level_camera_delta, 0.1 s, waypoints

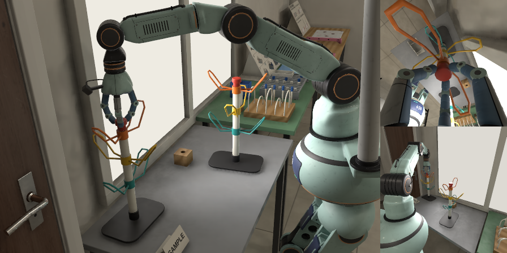R -224 458 1039, 0 100 -1, -10 1 99, 30, tips 0 -24 146, 23 7 146, -15 14 145. Base. Camera 830, -2 43 90, 100 4 0

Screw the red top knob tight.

R499500500500501500502t500498500i502502500m498500500 B500500500
